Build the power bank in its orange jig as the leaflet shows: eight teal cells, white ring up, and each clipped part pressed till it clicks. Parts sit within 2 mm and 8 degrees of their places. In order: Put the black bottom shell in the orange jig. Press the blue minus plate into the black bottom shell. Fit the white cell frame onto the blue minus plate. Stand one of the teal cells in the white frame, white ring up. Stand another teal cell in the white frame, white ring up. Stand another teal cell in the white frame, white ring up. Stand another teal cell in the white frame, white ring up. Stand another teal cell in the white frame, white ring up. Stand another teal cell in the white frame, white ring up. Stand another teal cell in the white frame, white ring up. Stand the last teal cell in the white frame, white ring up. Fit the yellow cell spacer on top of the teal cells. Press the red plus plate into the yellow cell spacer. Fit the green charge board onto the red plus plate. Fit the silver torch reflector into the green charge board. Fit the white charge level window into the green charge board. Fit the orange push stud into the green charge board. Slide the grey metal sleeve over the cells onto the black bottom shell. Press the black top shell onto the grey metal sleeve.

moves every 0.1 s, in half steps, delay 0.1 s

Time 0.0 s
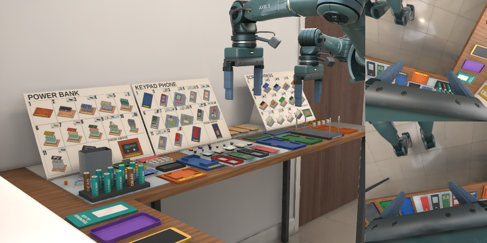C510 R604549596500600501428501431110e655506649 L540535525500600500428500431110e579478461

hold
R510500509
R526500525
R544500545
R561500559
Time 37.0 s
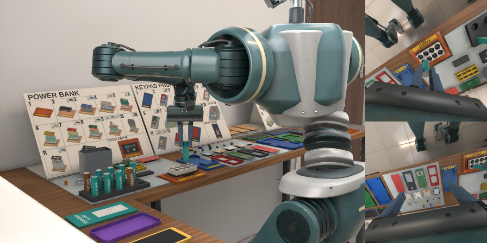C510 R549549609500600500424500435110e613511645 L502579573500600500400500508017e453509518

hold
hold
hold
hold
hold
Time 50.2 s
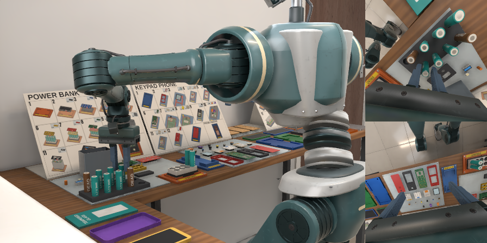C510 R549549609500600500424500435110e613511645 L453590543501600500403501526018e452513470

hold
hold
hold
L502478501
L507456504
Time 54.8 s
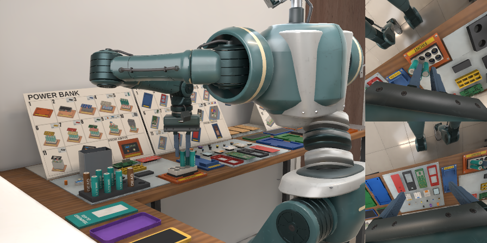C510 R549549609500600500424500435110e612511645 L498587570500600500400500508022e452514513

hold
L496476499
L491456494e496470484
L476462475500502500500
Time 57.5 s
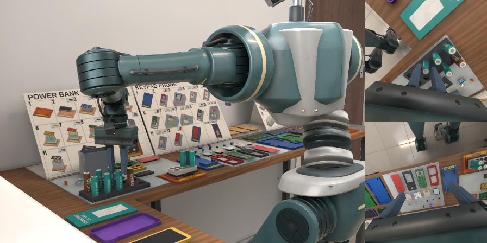C510 R549549609500600500424500435110e613511645 L453588528500600500403500526025e458513456

hold
L500502500
L500500500500500500475
hold
hold
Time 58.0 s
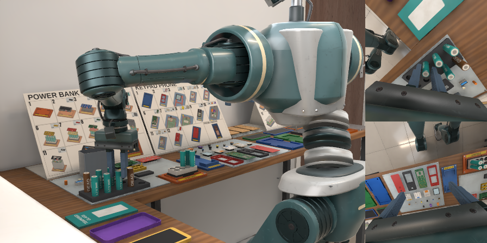C510 R549549609500600500424500435110e613511645 L453590528500600500403500526025e458513456

hold
hold
hold
hold
hold
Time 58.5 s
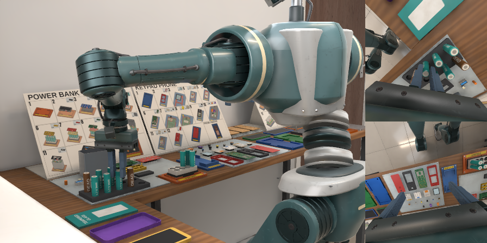C510 R549549609500600500424500435110e613511645 L453589528500600500403500526017e458513456

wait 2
L500478500
L501452502
L509434506
L516428510500496500500
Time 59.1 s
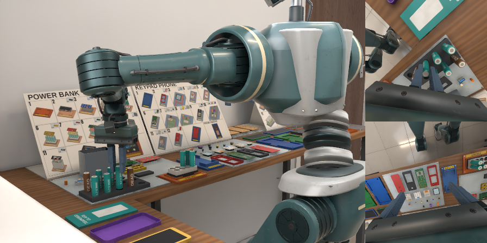C510 R549549609500600500424500435110e613511645 L453582528500600500403500526017e459512455

L523438514500494500500
L532454521500496500500
L547476533500494500500
L565498544500494500500
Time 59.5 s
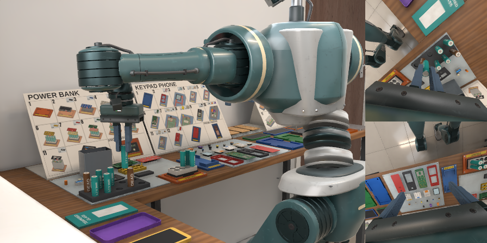C510 R549549609500600500424500435110e613511645 L459570532500600500402500522017e457510458

L577512553501494498500
L584518557501492498500
Re499500502 L586522558500492500500e474476599
L588522558500492500500e481474613
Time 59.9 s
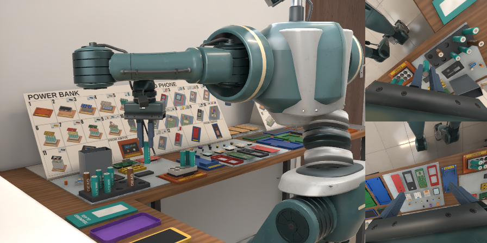C510 R549549609500600500424500435110e613511645 L477573544500600500401500516017e451509477

L586520560501492498500e488492610
L584520557501492498500e497506613
L569516553502492501500e505506600
L552512547502494499500e510504579
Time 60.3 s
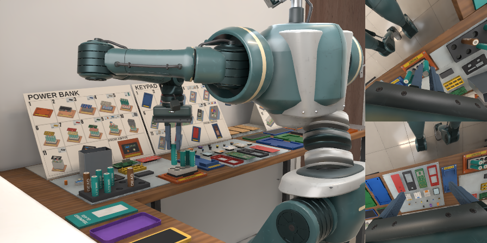C510 R549549609500600500424500435110e612511645 L496578557500600499401500511017e450508502

L531506541e512506557
L512502534e507504535
L501500521500500500500
hold
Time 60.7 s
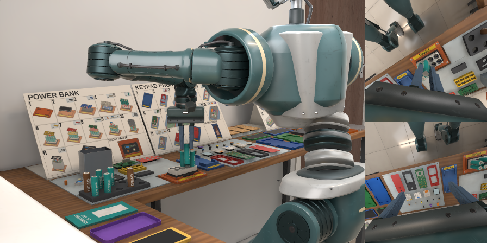C510 R549549609500600500424500435110e612511645 L501579565501600500400501508017e451509511

L500500500
hold
hold
L500500500
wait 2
L500506500
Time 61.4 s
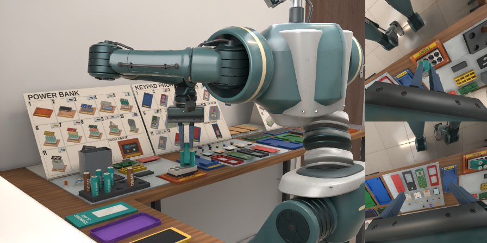C510 R549549609500600500424500435110e613511645 L502579566500600500400500508017e451509511

L500512500
L500514500
L500512500
L500512500
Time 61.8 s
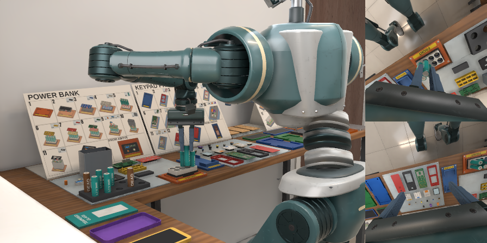C510 R549549609500600500424500435110e613511645 L502582566501600500400501508017e451510511

L500512500
hold
L502502501
hold
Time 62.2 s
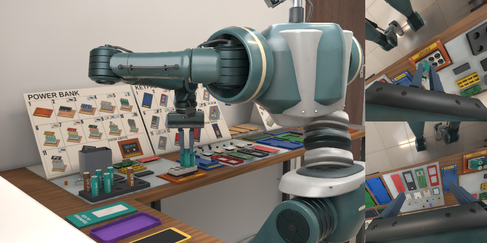C510 R549549609500600500424500435110e613511645 L502583566500600500400500508017e451511512

L500500500
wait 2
L500508500
L500516500
L500516500
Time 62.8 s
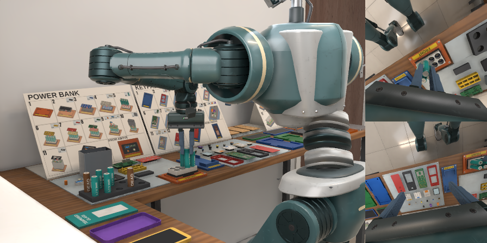C510 R549549609500600500424500435110e613511645 L502585566501600500400501508017e451512512

L500510500
hold
L500502500
hold
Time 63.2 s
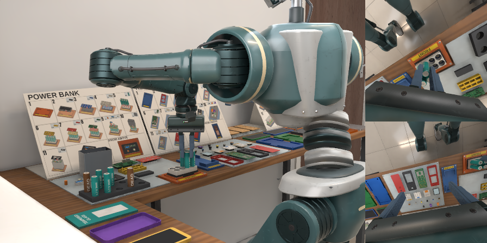C510 R549549609500600500424500435110e613511645 L502587566500600500400500508017e451513512

hold
L500500500500500500510
L500500500500500500505
hold
hold
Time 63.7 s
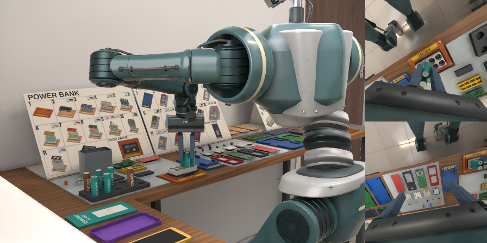C510 R549549609500600500424500435110e613511645 L502587566500600500400500508022e451513512

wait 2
L499480498
L495462497
L476462488500502500500
L456474478500504500500
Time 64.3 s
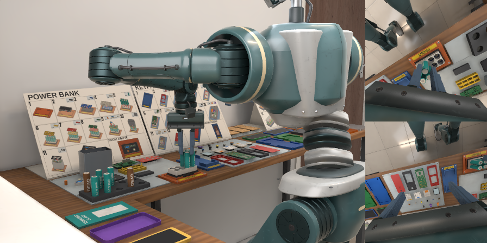C510 R549549609500600500424500435110e613511645 L501581565500600500400500509022e451510508

L434490466500506500500
L422500459500508500500e493494416
L415506455500508500500e498498411
L413508455500508500503e503504410
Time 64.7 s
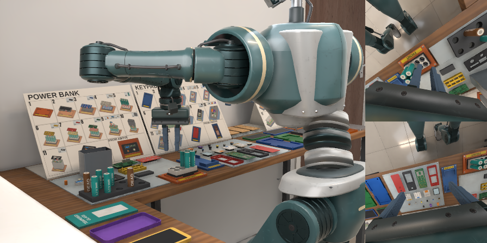C510 R549549609500600500424500435110e613511645 L485579557501600500401501514022e449509490

L413506455500508500500e509504420
L413506455499508502500e512502431
L413506455499508502500e514504438
L415506455499508502500
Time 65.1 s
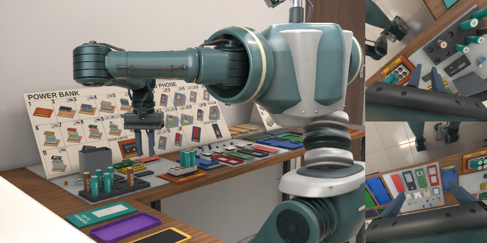C510 R549549609500600500424500435110e613511645 L466581547501600500402501520025e451510473

L420506458499506502500
L429506463500506500500
L447506472498506499500
L465506483
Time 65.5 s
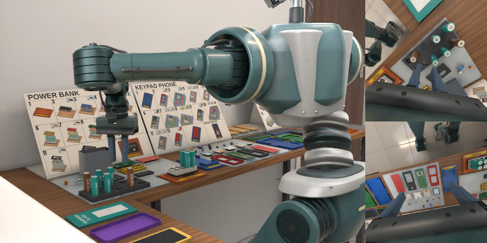C510 R549549609500600500424500435110e613511645 L449582538501600500403501525025e454511464

L483502494
L494500498
hold
hold
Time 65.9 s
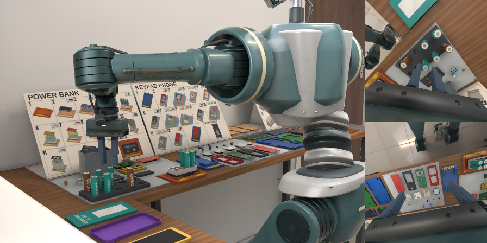C510 R549549609500600500424500435110e613511645 L445583537501600499403501526025e454511464

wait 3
L500514500
L500528500
L500532500
L501526498
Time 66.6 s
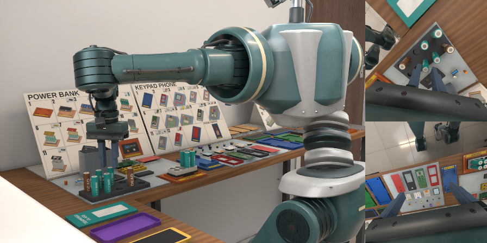C510 R549549609500600500424500435110e612511645 L445587537501600499403501526025e454512465

L500514500
L500506500
hold
hold
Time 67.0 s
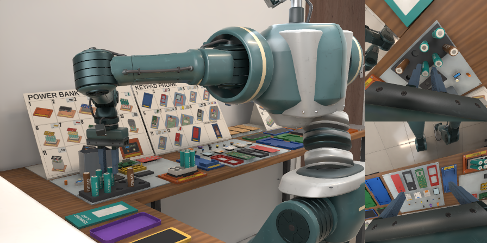C510 R549549609500600500424500435110e612511645 L445590537501600499403501526025e454513465

L500498500502500501475
hold
L500500500500500500500
hold
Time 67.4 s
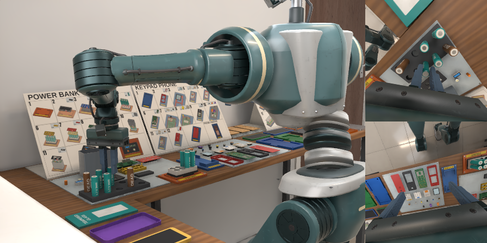C510 R549549609500600500424500435110e613511645 L445590536500600500403500526017e454513465

hold
hold
L502480501
L507460504
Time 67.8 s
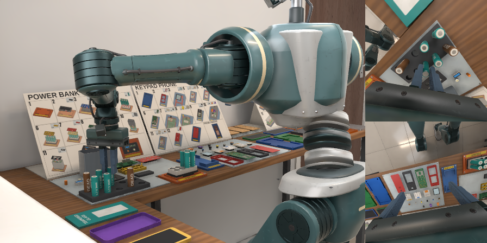C510 R549549609500600500424500435110e613511645 L446588537500600500403500526017e454513464

L524460512500498500500
L542468521500496500500e496488514
L564482531500494500500e491488529
L579492539500492500500e486492544
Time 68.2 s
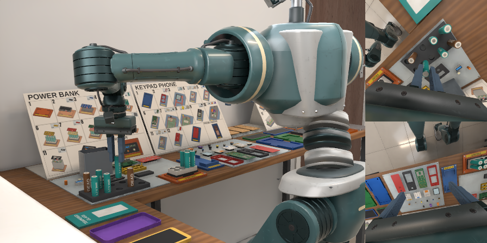C510 R549549609500600500424500435110e612511645 L455581541500600500403500523017e453510467

L584496543500490500500e485494558
L586496543501490498500
L588496544501490498500
L588496544500492500500
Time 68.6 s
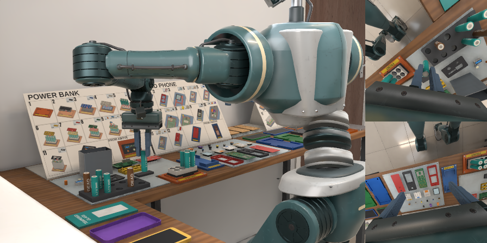C510 R549549609500600500424500435110e613511645 L474580551500600500401500515017e450509481

L584496543500492500500
L578496541501492498500e501494585
L564496539501494498500e503490575
L544498536501494498500
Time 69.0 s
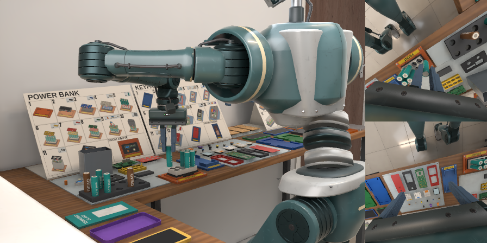C510 R549549609500600500424500435110e612511645 L491579560500600500400500510017e449508499

L522498535
L508500531
L501500519
hold
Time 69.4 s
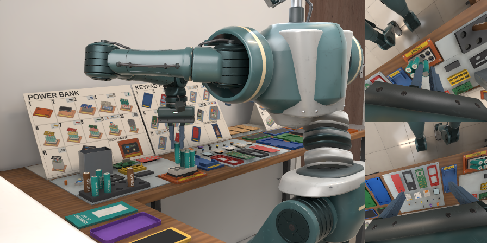C510 R549549609500600500424500435110e613511645 L494579566501600500400501508017e450509506

hold
L501500498
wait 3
L500506500
L500512500
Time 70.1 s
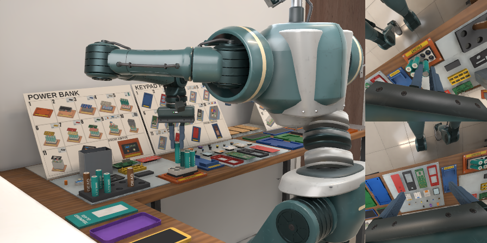C510 R549549609500600500424500435110e613511645 L494579566501600500400501508017e450509506

L500514500
L500512500
L500512500
L500510500
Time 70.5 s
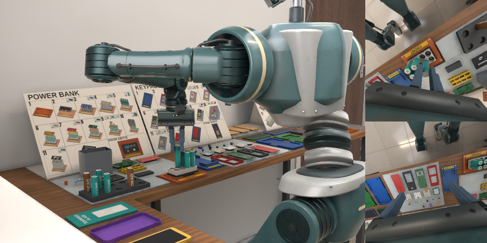C510 R549549609500600500424500435110e613511645 L494582566501600500400501508017e450510507

L500506500
hold
hold
L500500500
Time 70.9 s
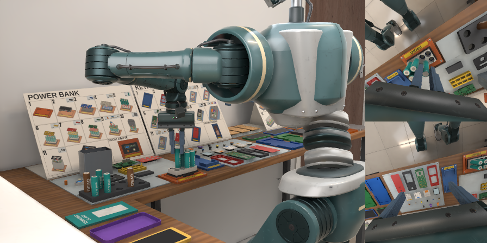C510 R549549609500600500424500435110e613511645 L494583566501600500400501508017e450511507

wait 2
L500508500
L500516500
L500516500
L500510500
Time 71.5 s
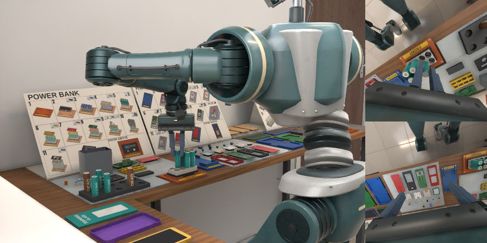C510 R549549609500600500424500435110e613511645 L494586566501600500400501508017e450512507

L500506500
hold
hold
L500500500500500500510
L500500500500500500505
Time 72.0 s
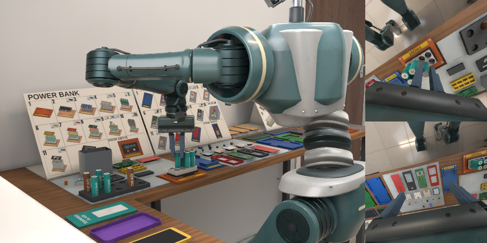C510 R549549609500600500424500435110e613511645 L494587566501600500400501508017e450513507

hold
hold
hold
hold
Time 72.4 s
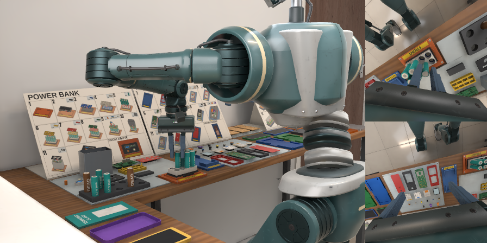C510 R549549609500600500424500435110e613511645 L494587566501600500400501508022e450513507

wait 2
L498480499
L495460495
L478462480500502500500
L462474465500504500500
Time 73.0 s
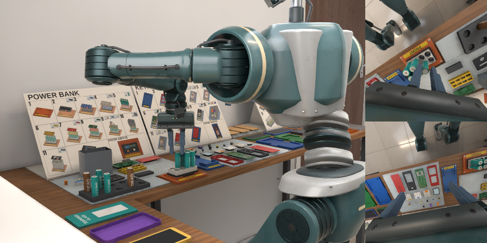C510 R549549609500600500424500435110e613511645 L493581565501600500400501508022e450510503

L443490448500506500500
L432502437499508502500e499498402
L427506431499508502500e506496398
L424506433500508500503
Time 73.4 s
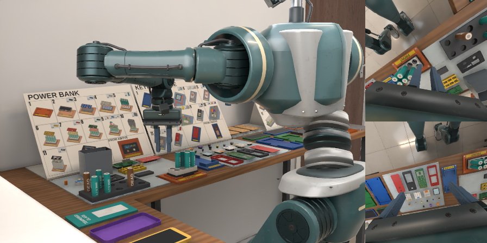C510 R549549609500600500424500435110e613511645 L480580553500600500401500513022e450509482

L426508433498508499500
L427508431498508499500
L425506431500508500500
L424506433499508502500
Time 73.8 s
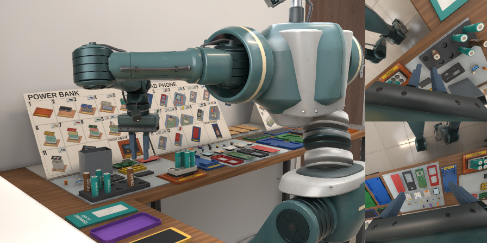C510 R549549609500600500424500435110e613511645 L463581538501600500402501520025e455511462

L432506437499508502500
L438506445500506500500
L453504459500504500500
L470504472
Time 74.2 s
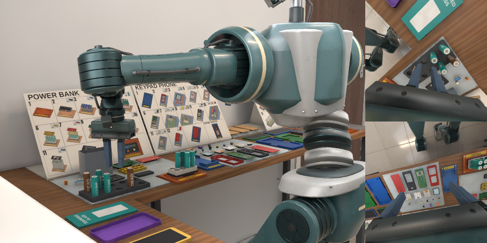C510 R549549609500600500424500435110e613511645 L448582524501600501403501525025e461512451

L485504486498502501500
hold
hold
hold
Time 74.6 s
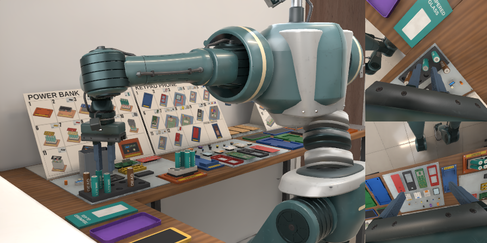C510 R549549609500600500424500435110e613511645 L445583522500600500403500526025e462513450

hold
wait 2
L500514500
L500528500
L500532500
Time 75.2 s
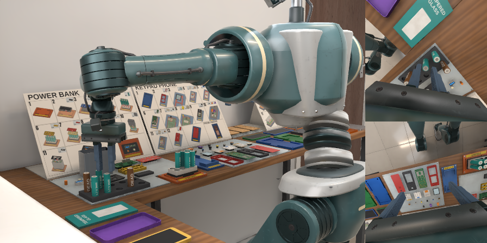C510 R549549609500600500424500435110e613511645 L446585522500600499403501526025e461513450

L500526500
L500514500
hold
hold
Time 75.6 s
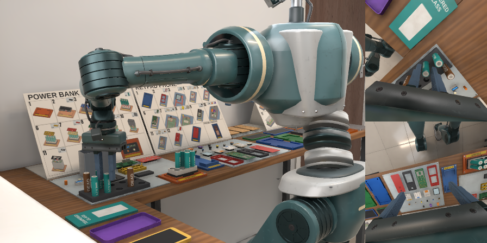C510 R549549609500600500424500435110e613511645 L446590522500600500403500526025e461513451

L500500500500500500475
hold
hold
hold
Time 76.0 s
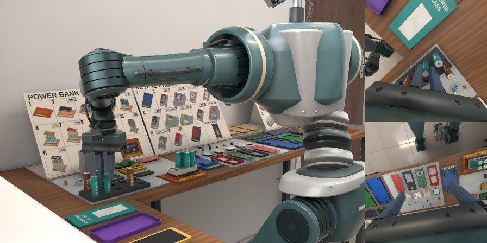C510 R549549609500600500424500435110e613511645 L446590522500600500403500526017e461513451

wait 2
L502476501
L507452504
L523438516500498500500
L539434527500496500500
